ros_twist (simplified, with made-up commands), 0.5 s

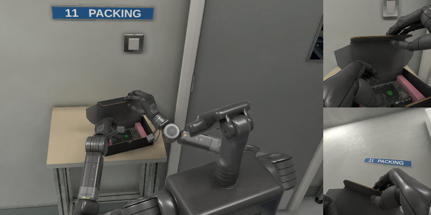R 637 27 1049, 83 51 -24, 27 0 96, 9, tips 15 34 125, 21 57 127, 3 58 126, -13 58 123, -27 56 110. L 609 81 923, 27 -64 -72, -94 -1 -34, 40, tips 15 -19 125, 21 -73 126, 4 -73 125, -13 -74 122, -28 -76 109. Base. Camera -492 490 2008, 68 -38 -63, -42 -90 8

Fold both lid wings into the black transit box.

right_twist: {linear: {x: -0.051, y: -0.004, z: 0.059}, angular: {x: 0.00, y: 0.69, z: 0.01}}
right_gripper: {position: 0.035}
right_thumb: {thumb_x: 0.000, thumb_y: -0.017, thumb_z: 0.000}
right_index: {index_x: 0.001, index_y: 0.014, index_z: -0.004}
right_middle: {middle_x: 0.002, middle_y: 0.017, middle_z: -0.002}
right_ring: {ring_x: 0.002, ring_y: 0.019, ring_z: -0.002}
right_little: {little_x: 0.001, little_y: 0.024, little_z: 0.000}
left_twist: {linear: {x: 0.008, y: -0.001, z: 0.016}, angular: {x: 0.00, y: 0.00, z: 0.00}}
left_gripper: {position: 0.034}
left_thumb: {thumb_x: 0.000, thumb_y: 0.000, thumb_z: 0.000}
left_index: {index_x: 0.000, index_y: 0.006, index_z: 0.000}
left_middle: {middle_x: 0.000, middle_y: 0.005, middle_z: 0.000}
left_ring: {ring_x: 0.000, ring_y: 0.004, ring_z: 0.000}
left_little: {little_x: -0.001, little_y: 0.002, little_z: 0.000}
cmd_vel: {linear: {x: 0.000, y: 0.000}, angular: {z: 0.000}}
